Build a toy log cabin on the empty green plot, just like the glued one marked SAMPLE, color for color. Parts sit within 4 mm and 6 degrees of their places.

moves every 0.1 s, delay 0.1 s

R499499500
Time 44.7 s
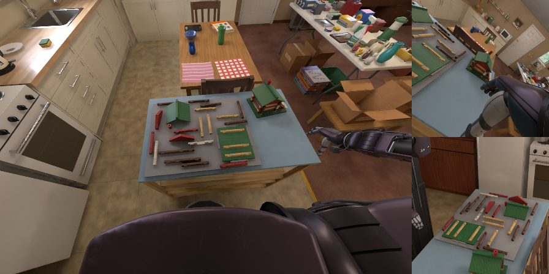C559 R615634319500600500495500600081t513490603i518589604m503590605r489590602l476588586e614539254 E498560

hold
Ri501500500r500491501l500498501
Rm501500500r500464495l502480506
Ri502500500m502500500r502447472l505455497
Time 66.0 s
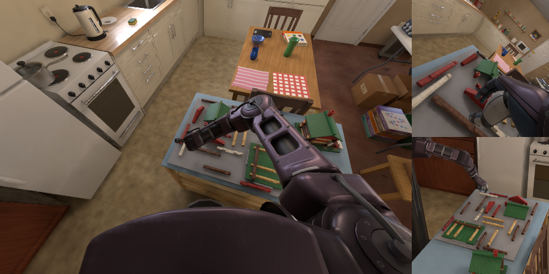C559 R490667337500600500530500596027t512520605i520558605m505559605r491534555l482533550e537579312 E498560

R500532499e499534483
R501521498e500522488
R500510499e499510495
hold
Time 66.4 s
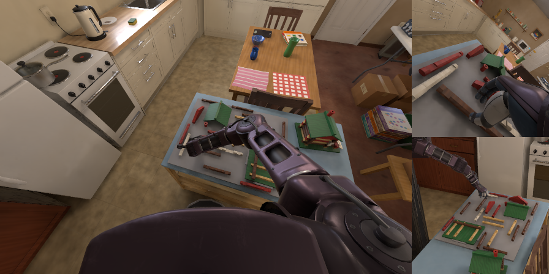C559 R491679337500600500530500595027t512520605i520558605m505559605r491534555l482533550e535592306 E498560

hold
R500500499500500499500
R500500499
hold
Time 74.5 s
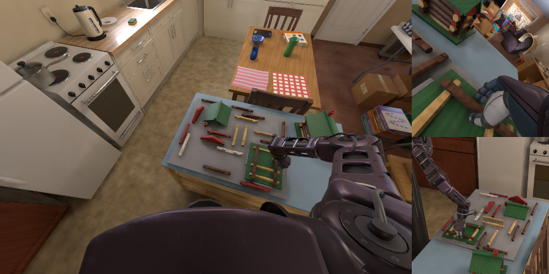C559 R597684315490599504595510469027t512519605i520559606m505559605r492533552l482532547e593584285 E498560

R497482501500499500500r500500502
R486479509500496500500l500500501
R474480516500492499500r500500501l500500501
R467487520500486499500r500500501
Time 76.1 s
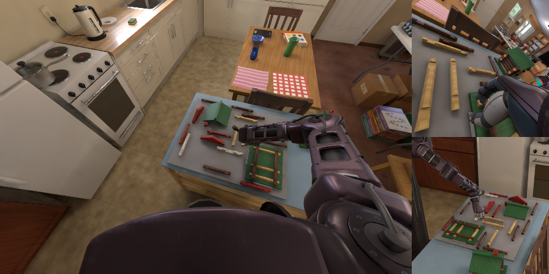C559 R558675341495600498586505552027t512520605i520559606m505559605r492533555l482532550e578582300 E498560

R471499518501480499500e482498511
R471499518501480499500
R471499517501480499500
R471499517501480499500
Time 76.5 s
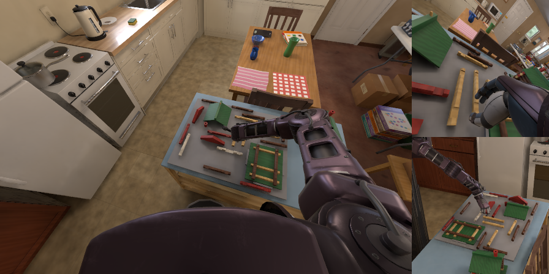C559 R546675348498600498567503574027t512520605i520559606m505559605r492533555l482532550e571582304 E498560

R472499517501480499500
R471500518502480500500
R471500518502481500500e487507502
R470502518502483499500e482508502
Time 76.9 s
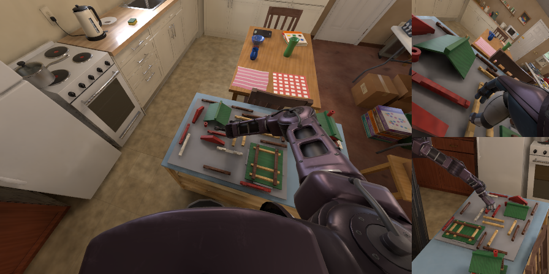C559 R535675356499600499544501590027t512520605i520559606m505559605r492533555l482532550e564583306 E498560

R470505518501486499500e476509503
R477509513501491500500e476510502
R486510508
R494507503
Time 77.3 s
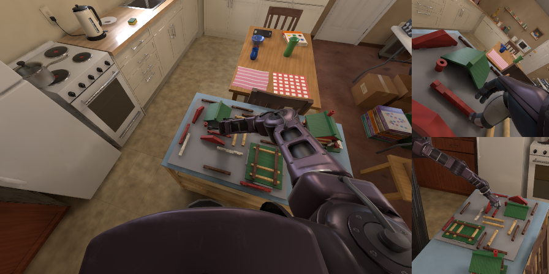C559 R525678363500600500528500596027t512520605i520559606m505559605r492533555l482532550e555586307 E498560

hold
hold
R499499499
hold
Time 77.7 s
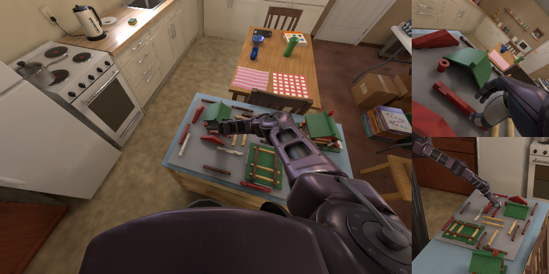C559 R524680363500600500528500596027t512520605i520559606m505559605r492533555l482532550e552588307 E498560

hold
R499503499
R499508499500499500500
R499513500
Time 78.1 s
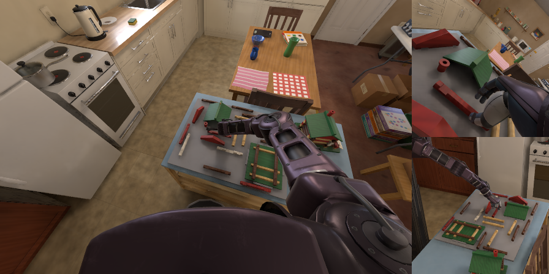C559 R524680363500600500528500596027t512520605i520559606m505559605r492533555l482532550e552589306 E498560

R498516500
R498514499
R499511498
R500506499
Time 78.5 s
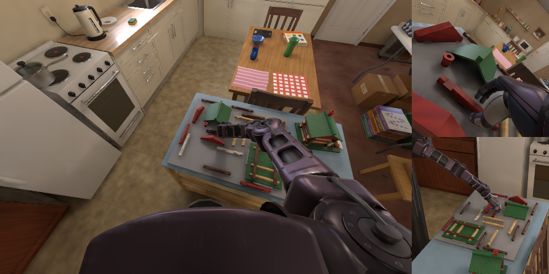C559 R523686363499600500527500596027t512520605i520559606m505559605r492533555l482532550e548594304 E498560

hold
hold
Rt500506500i500493500m500495500
hold
Rt500505500i499493500m500495500
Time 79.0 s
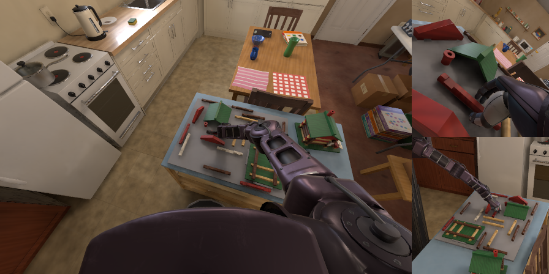C559 R524688363499600500527500596024t512521605i520557606m505557605r492533555l482532550e547595303 E498560

Rt500505500i499495500m500495500
Rt500502499i499497499m500499499
Rt501507498i499495498m500498499l500500499
Rt502512496i499493497m500496497r500500498l501500498
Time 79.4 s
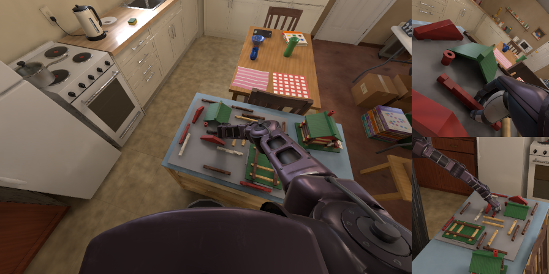C559 R524688363500600500527500596016t512524605i520552606m505553606r492533555l482532550e547595303 E498560

Rt502515496i499492498m500495498
R499498499t502514496r500500497l501501498
R499490499i499492497m500495498l501500498
R502481500r500500498l500500498
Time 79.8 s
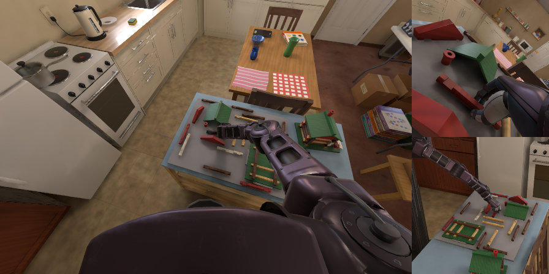C559 R524688363500600500527500596014t512526604i520552606m505552605r492533553l483533548e547595303 E498560

R516476503r500500498l500500498
R531476505
R545482507r500500498l500500498
R552491506
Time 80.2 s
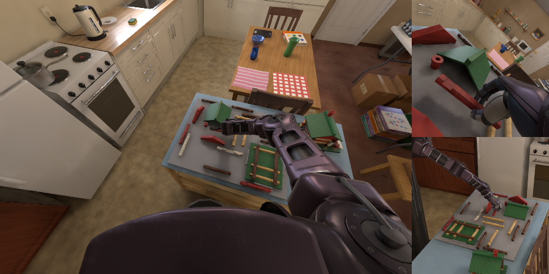C559 R530679365500600500527500596014t512526604i520551605m506552605r492533550l482533545e557588306 E498560

R554496495e535490492
R551499480r499501499l500501499
R543499465500501499500
R536499455
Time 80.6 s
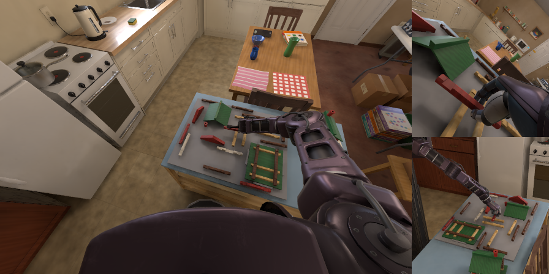C560 R551677363500600500527500596014t512526604i520551605m506552605r492533549l482533544e572584302 E498560

R528500449e542493471
R523500446r500501499l500501499e537494471
R519500444e533494470
R517500444e530495468
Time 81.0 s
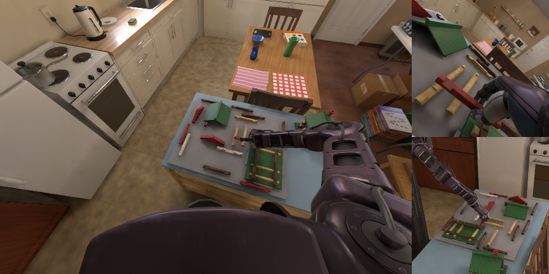C559 R564677344500600500528499596014t512526604i520551605m506552605r491534548l482534543e589581291 E498560

R516500444499501500500e527496467
R516500443e524496468
R515500442e522495467
R515500444r500501499e519495468
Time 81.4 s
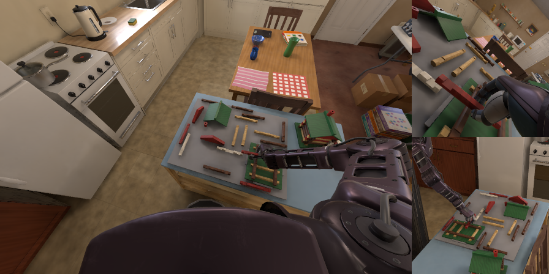C559 R572677321501600500529500596014t512526604i520551605m506552605r492535547l482535543e600579278 E498560

R514501448e516495471
R512501453e512496476
R509502465
R505503478
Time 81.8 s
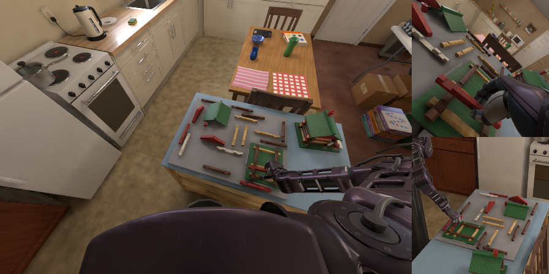C559 R578677299501600500529500596014t512526604i520551605m506552605r492536547l482535543e607577267 E498560

R502502490
R500501497
hold
hold
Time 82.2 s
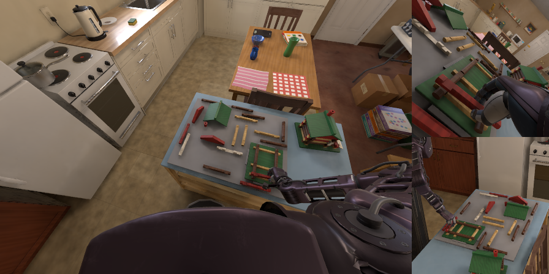C559 R580678293500600500529500596014t512526604i520551605m506552605r492536547l482535542e608577264 E498560

hold
hold
hold
R499499501
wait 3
R498502501499502501500
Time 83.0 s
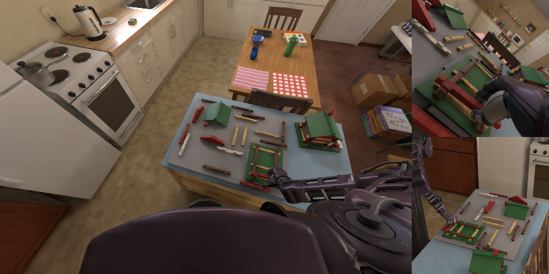C559 R579677294500600500529500596014t512526604i520551605m506552605r492536547l482535542e608577264 E498560

R498504501497503502500
R498506501496503503500
R499506501496503502500
R499505501
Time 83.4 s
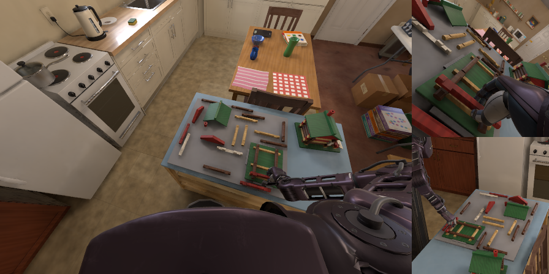C559 R579679294497600496532505595014t512526604i520551605m506552605r492536547l482535542e608578265 E498560

R499505500
R499504500
R499503500
R499502500500501500500
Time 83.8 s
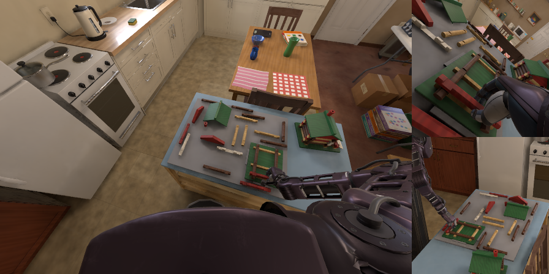C559 R579681294497600494533506594014t512526604i520551605m506552605r492536547l482535542e607579266 E498560

hold
R500501500
hold
hold
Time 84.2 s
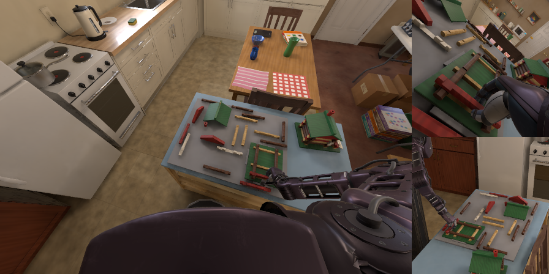C559 R579682294497600494534506594014t512526604i520551605m506552605r492536547l482535542e606579266 E498560

hold
Rt501507498i499497499m499498499
Rt499500500i500499500m500499500
Rt500498500i500502500m500502500
Rt500496500i500504500m501504500
Rt501495500i500507500m500506500r500500501l500500501
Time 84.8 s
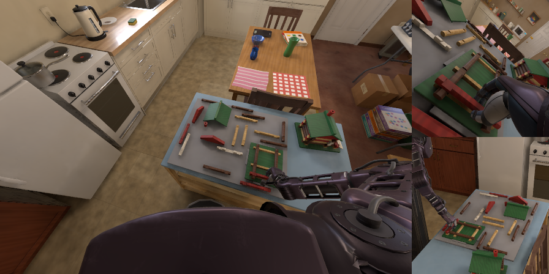C559 R579682294497600494534506594016t512524605i520552606m506553605r492536547l482535542e606579266 E498560

Rt501497500m500504500r500499505l500498504
Rr500499504l500499503
Rl501498503
R498495500r500498503l501500504
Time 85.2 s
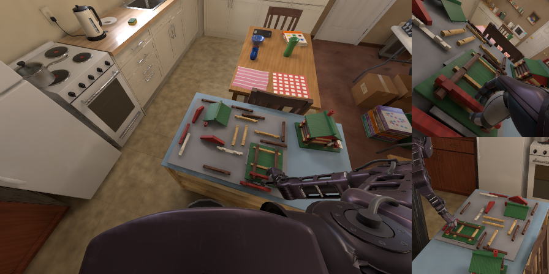C559 R579682294497600494534506594026t513520605i521559606m506558605r492535551l482533545e606579266 E498560

R499486500
R499474500r500499502
R499462500r500500501l500500501
R499453500r500500501
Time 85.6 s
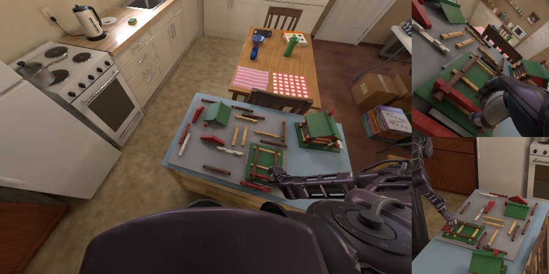C559 R579677294497600494534506594026t513520605i521559606m506558605r492533554l482533549e609576264 E498560

R499446500
R499446499r500501501
R498450500
R499460500r500501501
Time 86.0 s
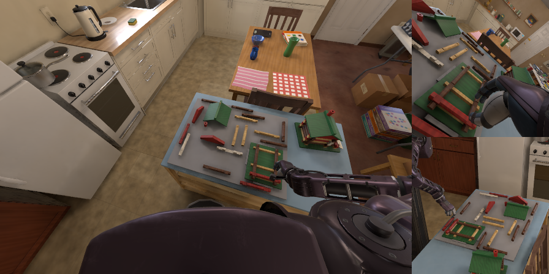C559 R579656294497600494534506594026t513520605i521559606m506558605r492533555l482533550e614562253 E498560

R499472501
R499484501
hold
R499498500
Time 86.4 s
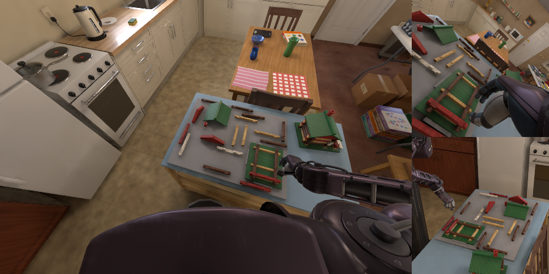C559 R579644294497600494534506594026t513520605i521559606m506558605r492534555l482533550e616556245 E498560

hold
hold
R502500508t500501500i499499500
R506500517t500506499i499496499m499499500
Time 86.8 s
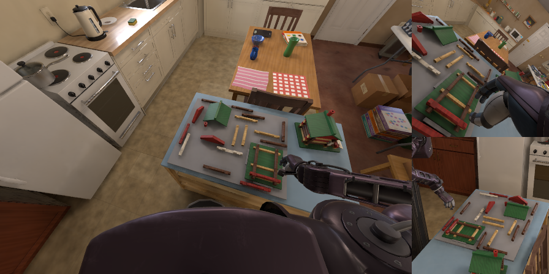C559 R579643294497600494534507594026t513520605i520559606m506558605r492534555l482533550e616555244 E498560

R511500530500499498500t500502500i500498500m500498501
R515500541500499496500t500504499i500497499m500498500
R518500548500498495500t500499500i500501500m500501500
R519499550500498495500i500501500m499500500
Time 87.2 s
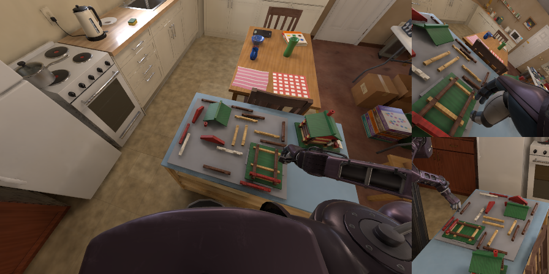C559 R585643308500600494533506594020t513524604i520556605m505557605r492534555l482533550e616557249 E498560

R519500550500498495500m500500501
R519503549500498495500m500499500e492507532
R519510547500497494500
R518518546500497494500
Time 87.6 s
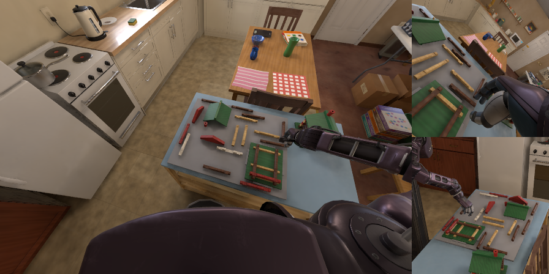C559 R593645328507600494530504595022t513523604i520557605m505557605r492534555l482533550e613561259 E498560

R515529539500498494500i500499500
R512537532501498495500
R508545523501498495500
R505549516501498494500
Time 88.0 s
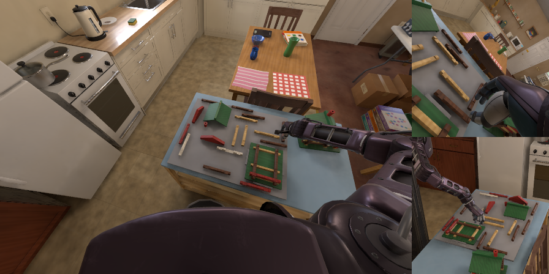C559 R600657343514599494527502596021t513522604i520556605m505556605r492534555l482533550e606567274 E498560

R503548508501498495500
R501543503e477530515
R500531500500499498500e482522510
R499520499
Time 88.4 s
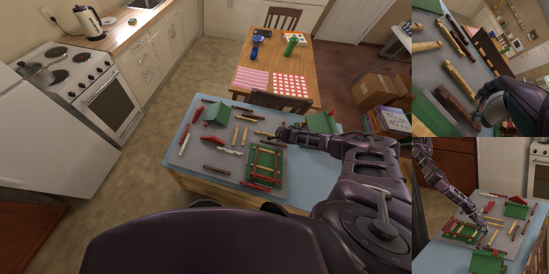C559 R601676347519598494525501597021t513522604i520556605m505556605r492534555l482533550e596580283 E498560

R499510498
hold
hold
hold
hold
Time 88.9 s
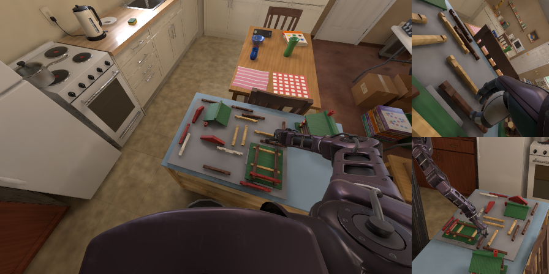C559 R601679347520598494525500597021t513522604i520556605m505556605r492534555l482533550e593585284 E498560

hold
hold
R499499498
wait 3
R499503500
R499508501501500500500
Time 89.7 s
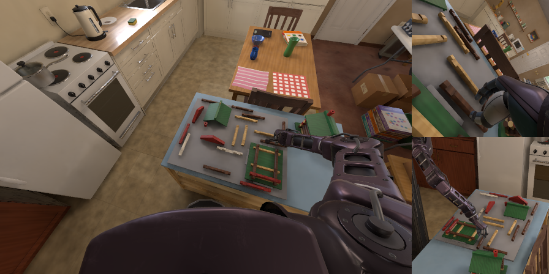C559 R601679347520598494525501597021t513522604i520556605m505556605r492534555l482533550e593585284 E498560

R498513502
R499515502
R499514500
R499511499
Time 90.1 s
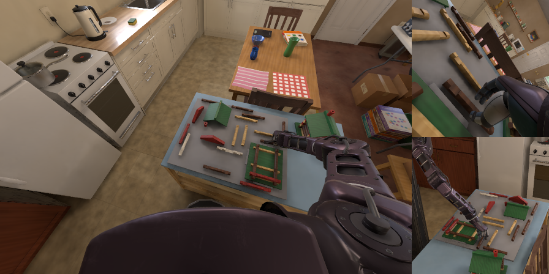C559 R601684348520598495525500597021t513522604i520556605m505556605r492534555l482533550e590589285 E498560

R499506499
hold
hold
Rt500503500i500496500m500495500
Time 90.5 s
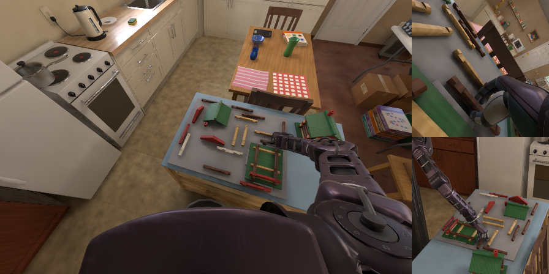C559 R601687348520598495525500597021t512523604i520556605m505556605r492534555l482533550e587592285 E498560

hold
Rt500503500i500496500m500495500
Rt500499500i500495500m500499500
Rt500503499i500499499m500498499
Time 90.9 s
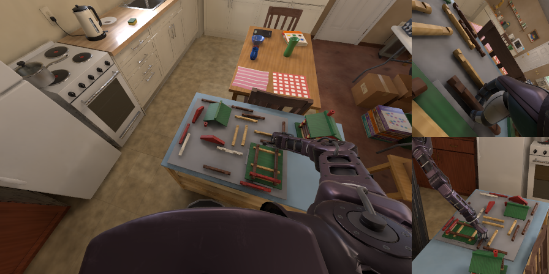C559 R601688348520598495525500597016t513524604i520553605m505553605r492534555l482533550e587592285 E498560

Rt501509498i499498499m500496498r500500498l500500499
Rt501514496i499496498m500495497l500500498
Rm500495498r500500497l501500498
R499498499i499494498m500494498l501500498
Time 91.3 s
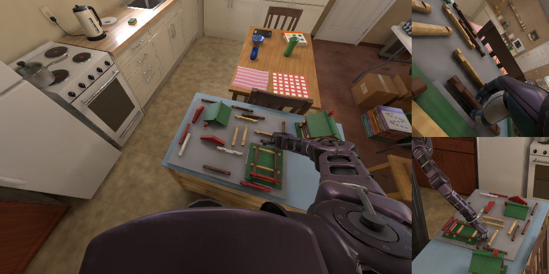C559 R601688348520598495525500597014t513525604i520552605m505552605r492534554l482533549e587592285 E498560

R499491499r500500498l501500498
R498483498r500500498l500500498
R495475492r500500498l500500498
R490471483
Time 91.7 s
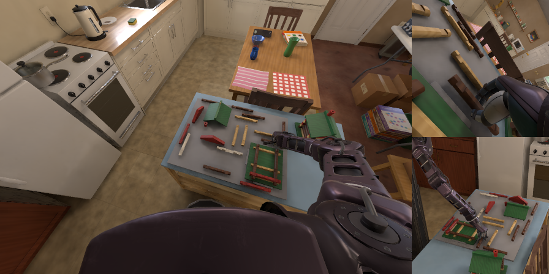C559 R601684347520598495525500597014t513526604i520552605m506552605r492534551l483533546e590589284 E498560

R483475471500501500500r500500498l500500498e526477482
R477482461500502500500e522482479
R474490455500502500500e517490479
R473496453500502500500r500501499l500501499e513496479
